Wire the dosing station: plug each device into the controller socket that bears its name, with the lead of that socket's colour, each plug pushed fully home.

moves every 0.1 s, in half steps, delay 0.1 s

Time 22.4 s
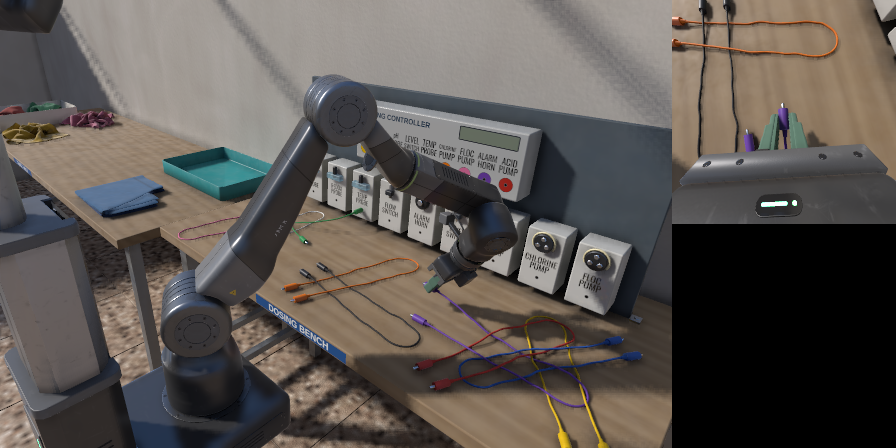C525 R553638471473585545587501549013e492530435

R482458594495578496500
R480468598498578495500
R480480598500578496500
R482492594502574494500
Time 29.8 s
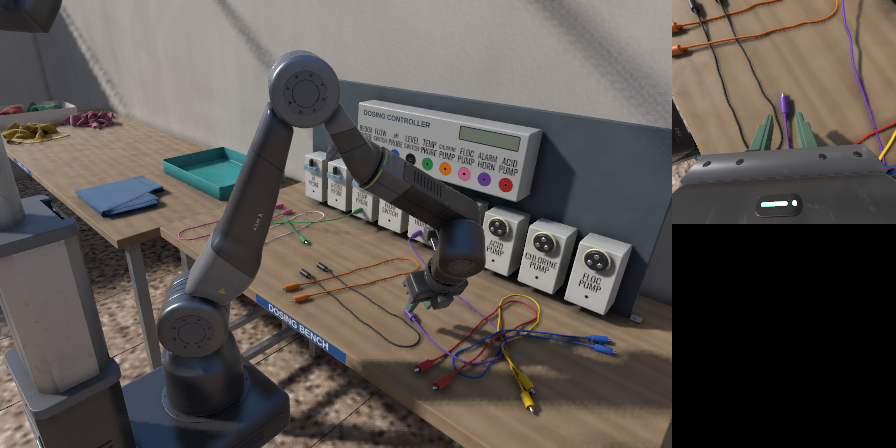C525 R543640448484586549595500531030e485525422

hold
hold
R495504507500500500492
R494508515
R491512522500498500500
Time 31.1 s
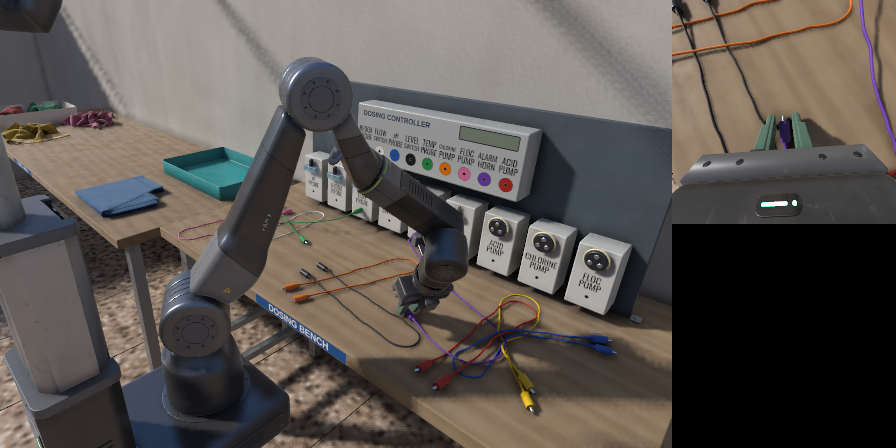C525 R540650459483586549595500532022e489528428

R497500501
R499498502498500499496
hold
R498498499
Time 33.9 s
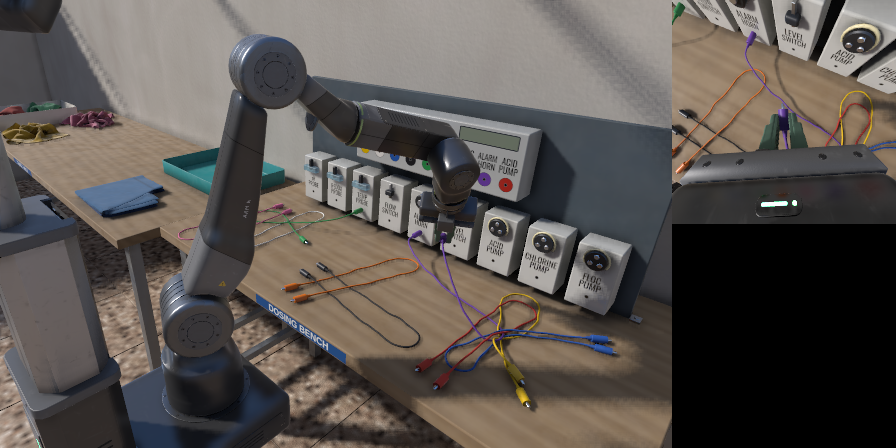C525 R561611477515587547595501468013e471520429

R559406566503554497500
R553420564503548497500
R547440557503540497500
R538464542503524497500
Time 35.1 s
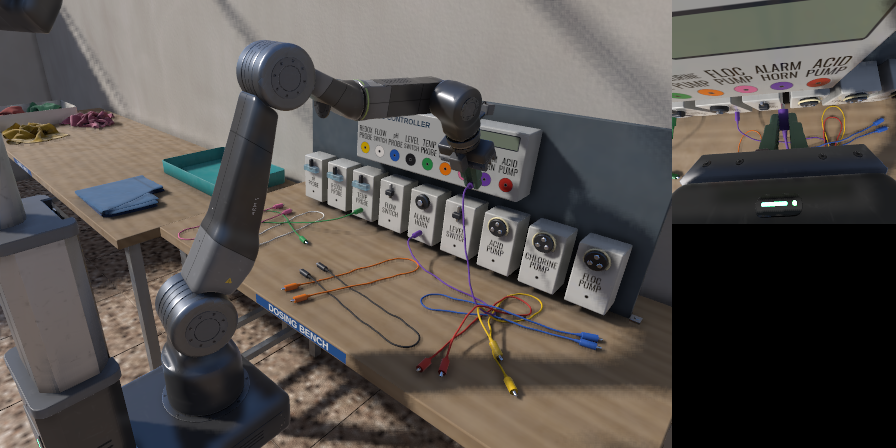C525 R579589497537585537571500430013e473522439

hold
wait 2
R505498504
R512498512
R516498518
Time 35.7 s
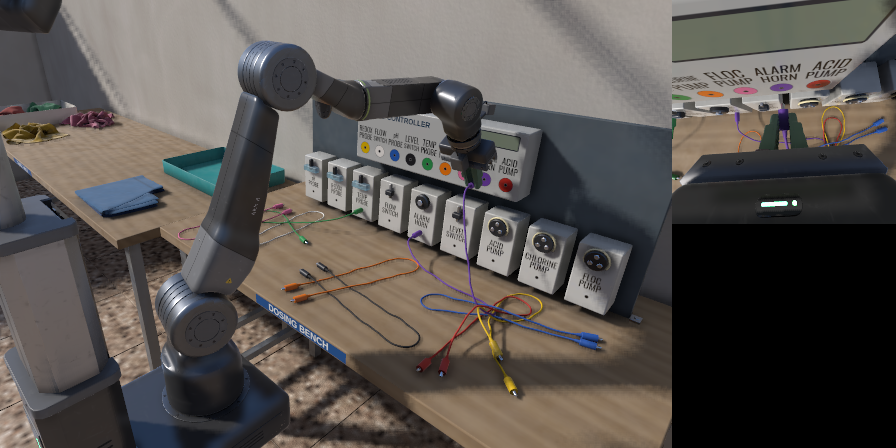C525 R580589497537585537571500430013e474522439

R514498517
R512498514
R511498511
R512498512
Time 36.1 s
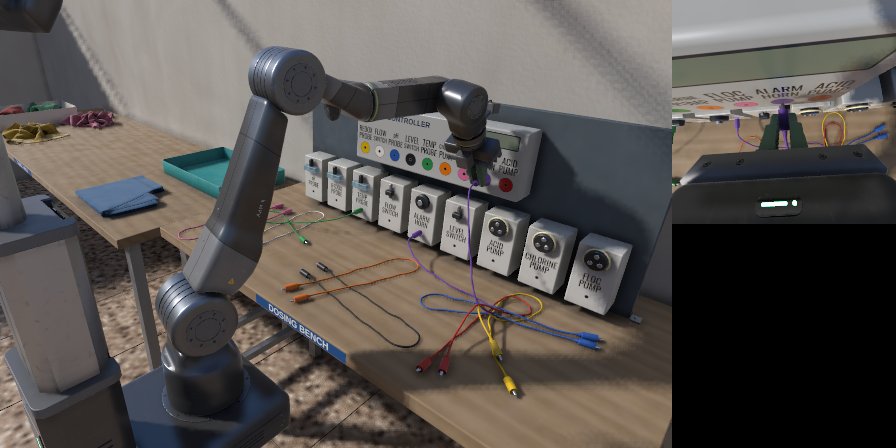C525 R584589501537585537571500430013e477525442

R512498514
R514500517
R516502518
R515502515
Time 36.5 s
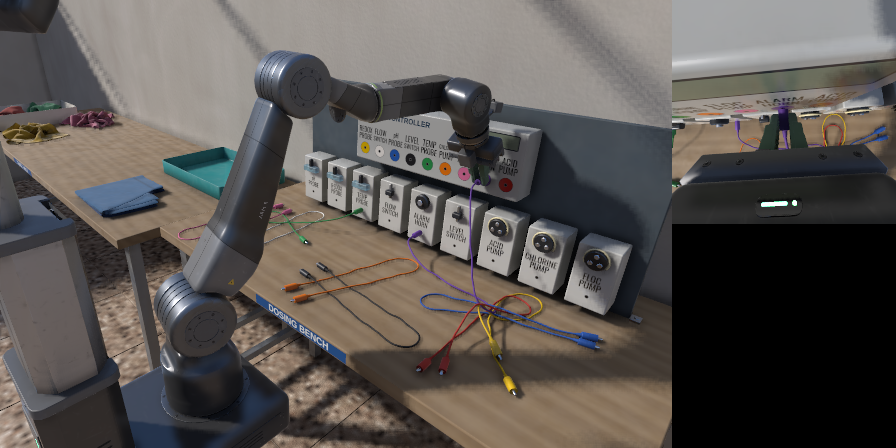C525 R585589503536586536571500430013e480526444

hold
hold
R506502507
R500502500502500496517
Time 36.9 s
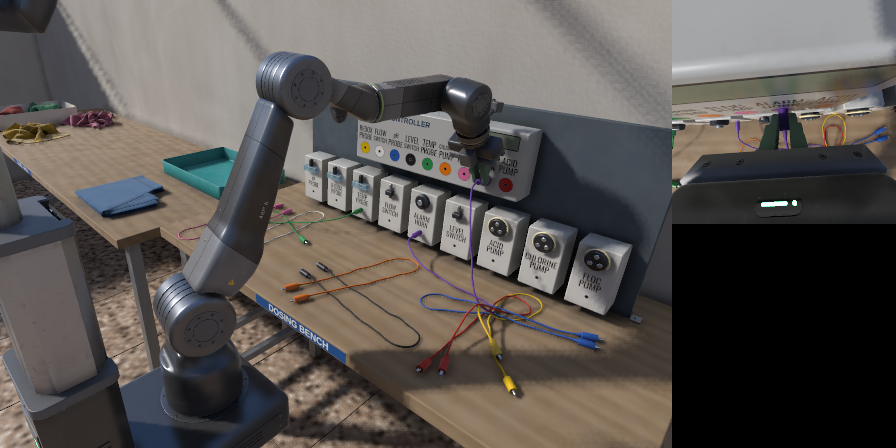C525 R585589503536586536571500430013e481527445

R498502499
hold
hold
hold
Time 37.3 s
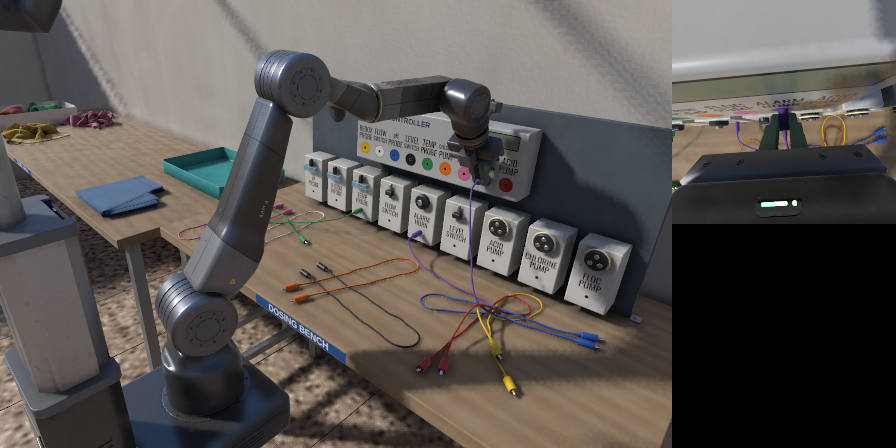C525 R585589503537585537571500430013e480526444

hold
hold
hold
hold
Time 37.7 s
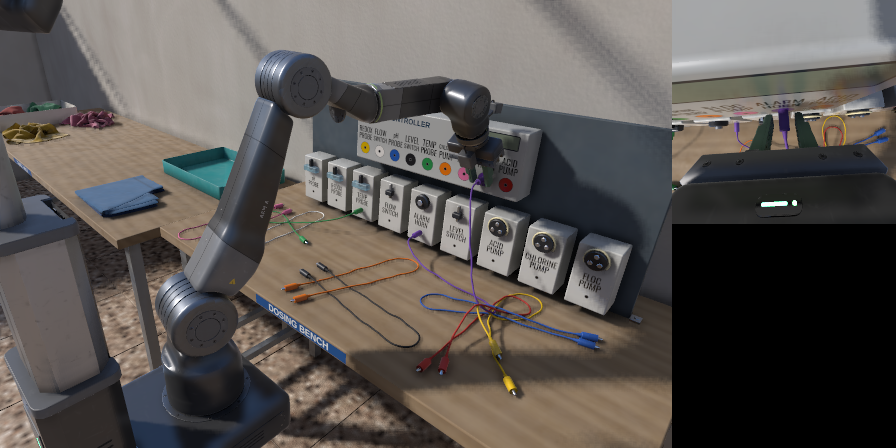C525 R586590503537585537571500430030e480526444

hold
hold
R492486492
R487472486500504500500
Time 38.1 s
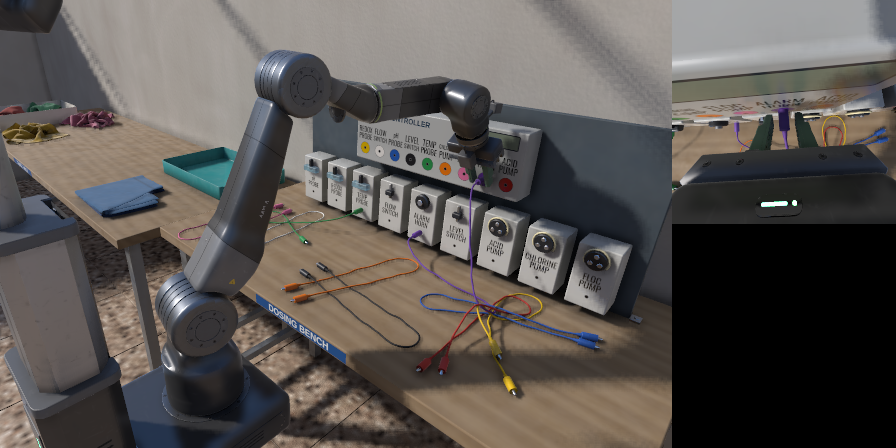C525 R585589503537585537571500430030e480526444

R476456470501516503500
R469448456501532503500
R465454444502552501500
R464472437501566503500
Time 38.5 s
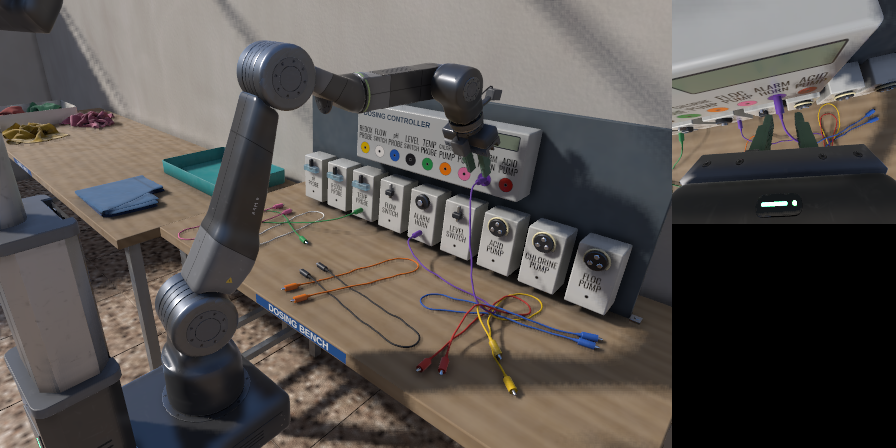C525 R580579493544585528552501415030e470521438

R467496434500572504500
R474518434499576506500
R475536435497576507500
R474546433494574508500
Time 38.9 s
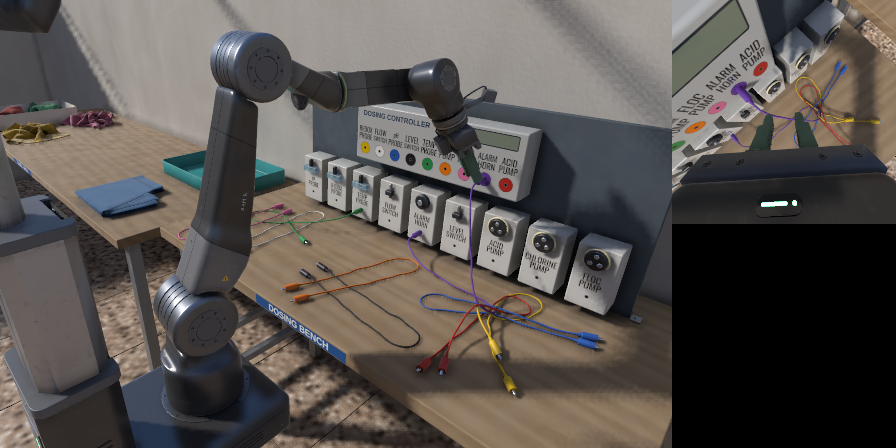C525 R574581481549587505507503400030e465519436

R474550433496574509500
R472554432498576506500
R473556430498576504500
R472556432498576504500
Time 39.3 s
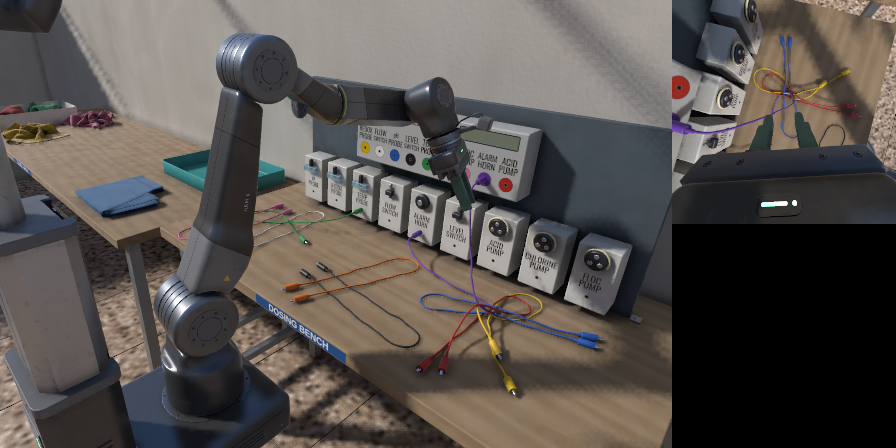C525 R569593466539589478452499412030e466519438

R472556432497576503500
R470558433495576502500
R470558433495574502500
R470558433496574500500
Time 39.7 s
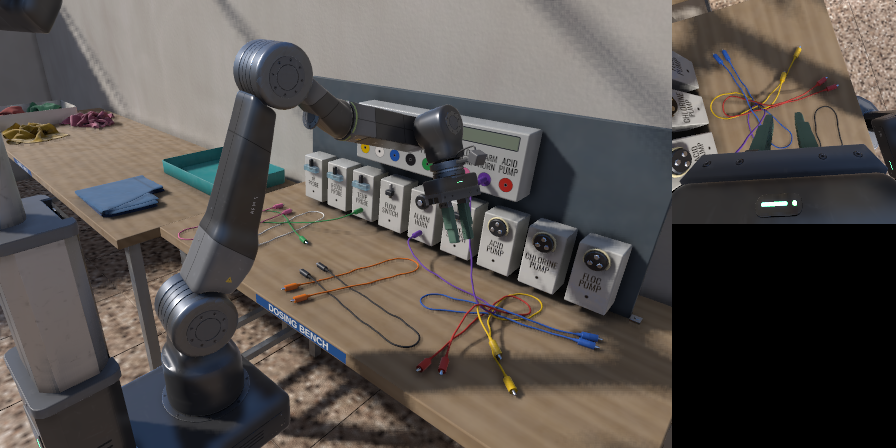C525 R562607450515589457409496458030e474523440

R469558435496576500500
R469556435496576500500
R469558435496574500500
R467560434494574499500
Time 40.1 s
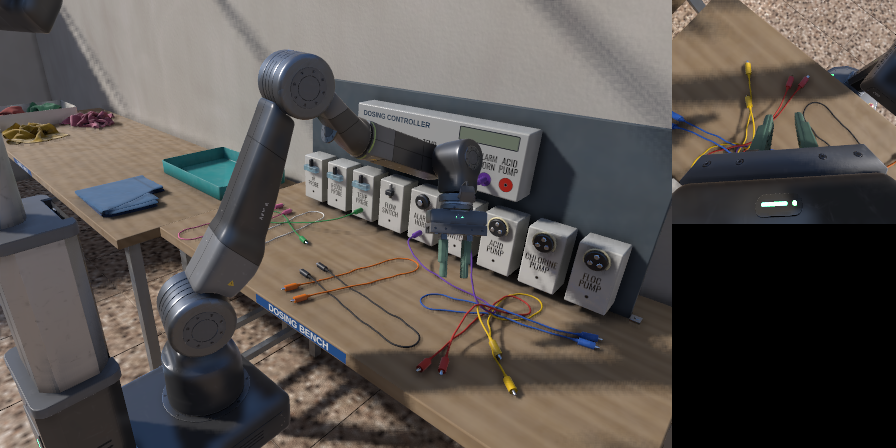C525 R557618437492588453400495507030e481526440

R469562439491574501500
R474562450489572500500
R478558460488562502500
R478552469488552502500
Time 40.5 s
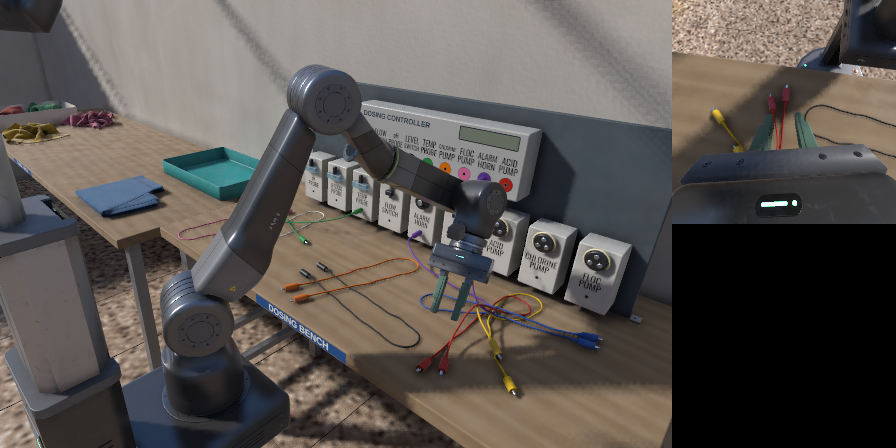C525 R551632425467585458419497558030e493531438

R483542480491534501500
R486530487496518500500
R491514492
R494504498500502500500
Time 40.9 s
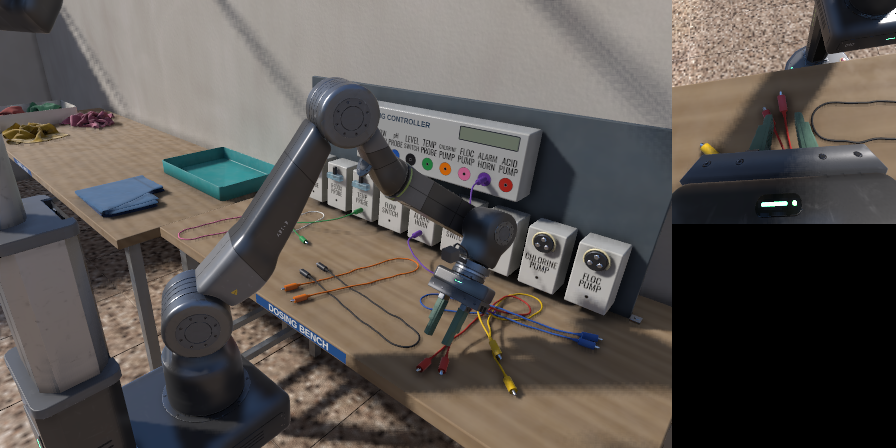C525 R548641421457582462434500575030e500536436

hold
R497498501
hold
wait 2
R492502494500496500494
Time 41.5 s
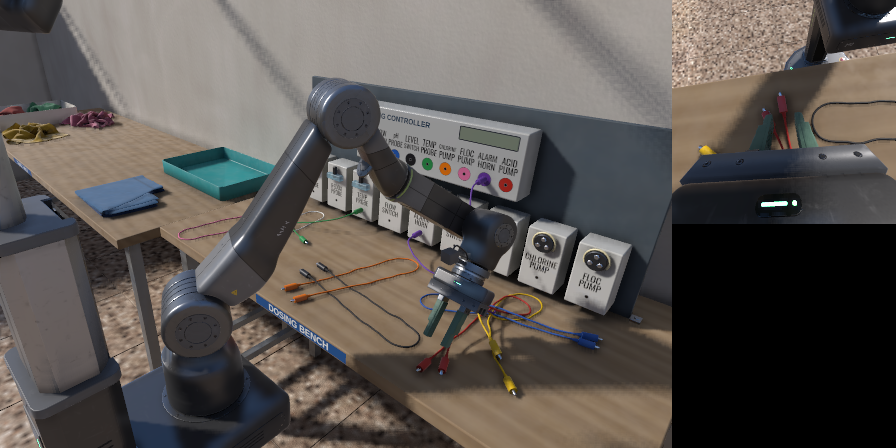C525 R547641421457582462434500575030e500536436

R486506487500494500500
R482510481500490500500
R477514477498488499500
R475518476498490499500
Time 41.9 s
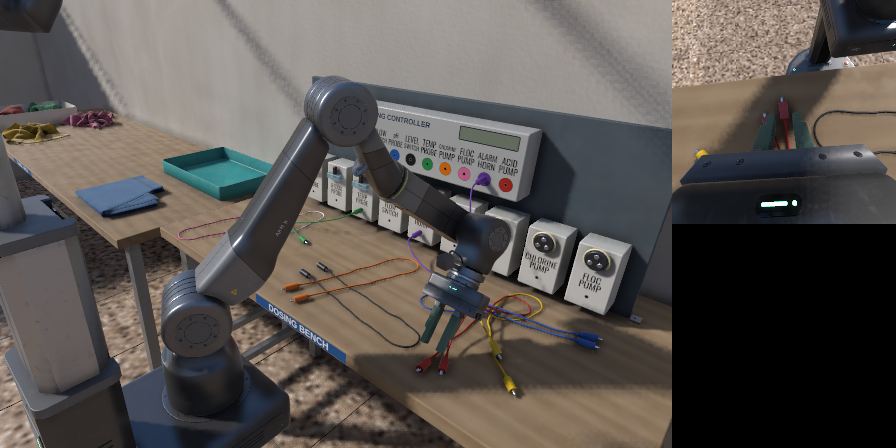C525 R544644417459582459429500571024e499535435

R477520477501492498500
R479522478501494498500
R480524481500496500500
R484522487
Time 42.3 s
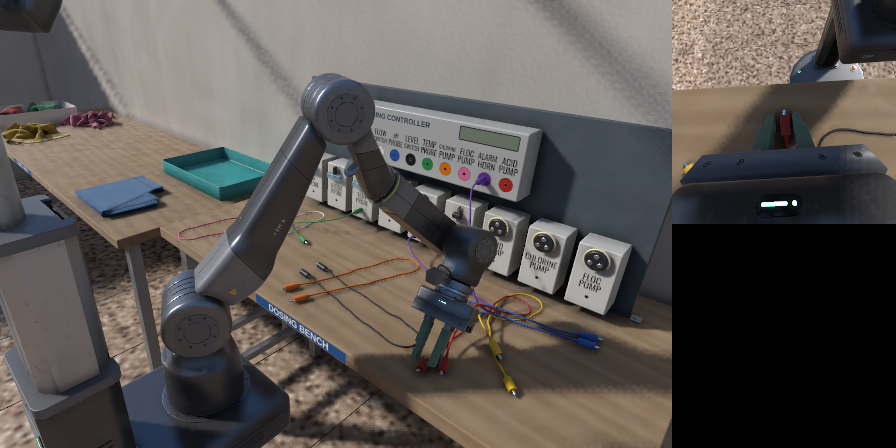C525 R540648413462582458426500567024e498534434

R491516492
R495506496
hold
hold
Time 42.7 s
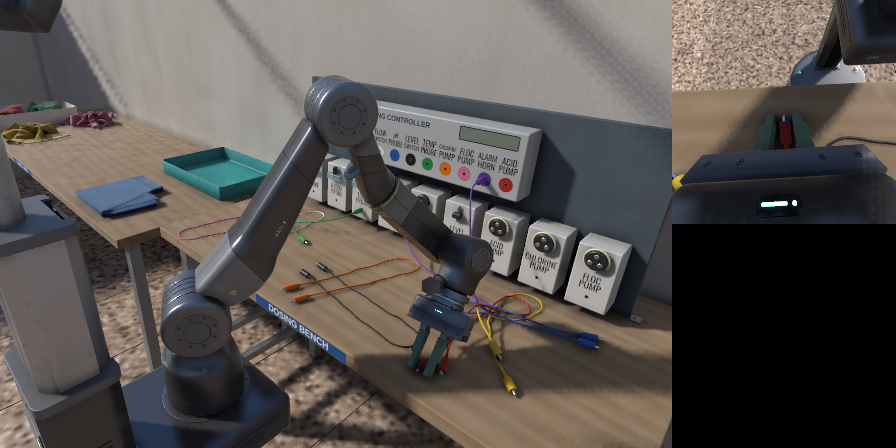C525 R539651411462582457426500567024e499535434

R496498498500500500494
hold
hold
hold
hold
